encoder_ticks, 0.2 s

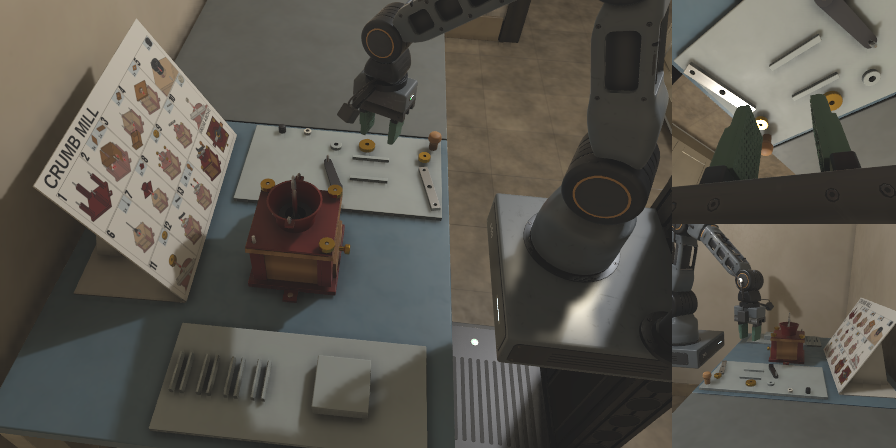R joints 24 11 120 0 49 -92, 400 -151 146, 0 0 -100, 93 -37 0, 42. Torso joints 520. Base. Camera 399 614 782, 7 -64 -77, -99 -12 2
2321,2169,3414,2050,2611,999,42,520,0,0,2048

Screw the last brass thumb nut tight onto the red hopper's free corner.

2406,2148,3476,2047,2569,803,42,520,0,0,2048
